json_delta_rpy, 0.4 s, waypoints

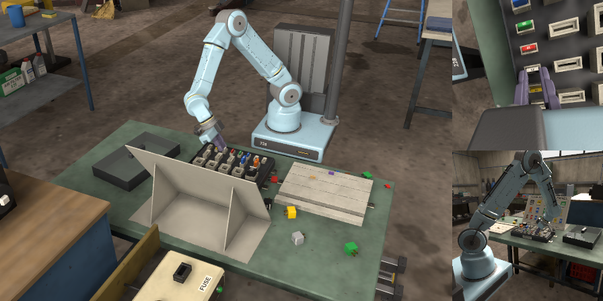R 448 -123 52, 0 56 -83, 100 -1 0, 18. Base. Camera 1688 454 941, -76 -34 -56, -41 91 -1

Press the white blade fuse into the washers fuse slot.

{"arm": {"position": {"x": -0.5, "y": 0.8, "z": -3.1}, "rotation": {"roll": -0.2, "pitch": 0.3, "yaw": 0.1}, "grip": 0.45}, "base": {"forward": 0.0, "left": 0.6, "turn_left": 0.0}}
